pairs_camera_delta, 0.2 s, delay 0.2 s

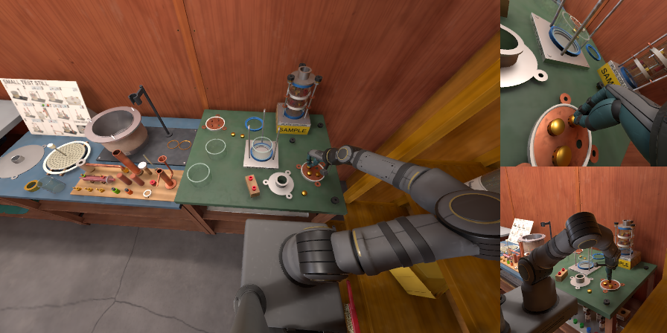R 273 -9 761, 0 54 84, -47 -74 48, 0, tips 12 35 104, 17 42 105, 3 41 105. Base. Camera 668, 0 -54 -84

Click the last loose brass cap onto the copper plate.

position x=+0 y=-5 z=-9 rotation rx=-0.3 ry=-0.2 rz=-0.1 grip=+1 thumb thumb_x=+1 thumb_y=+5 thumb_z=-1 index index_x=+0 index_y=-3 index_z=-1 middle middle_x=+0 middle_y=+0 middle_z=+0 | base forward=+0 left=+0 turn_left=+0.0
